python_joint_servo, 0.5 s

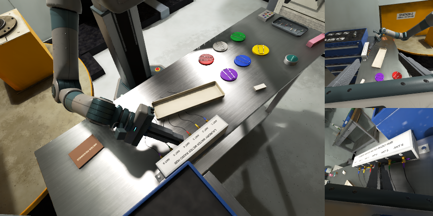R joints 23 37 -6 100 -115 63 35, 724 -316 34, 68 52 -52, -5 -67 -74, 8. L joints 59 32 -18 85 -69 96 -42, 646 163 293, -6 -92 -38, -100 4 5, 128. Torso joints 676. Camera 901 -471 600, -46 30 -84, 67 74 -10
right.servo_j([0.410, 0.643, -0.106, 1.746, -2.002, 1.100, 0.609])
right.gripper.move(0.008)
left.servo_j([1.032, 0.558, -0.319, 1.488, -1.208, 1.669, -0.734])
left.gripper.move(0.128)
torso.move(0.676)

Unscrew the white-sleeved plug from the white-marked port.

right.servo_j([0.716, 0.642, -0.614, 1.909, -2.719, 1.599, 0.680])
right.gripper.move(0.000)
left.servo_j([1.033, 0.556, -0.320, 1.484, -1.209, 1.670, -0.736])
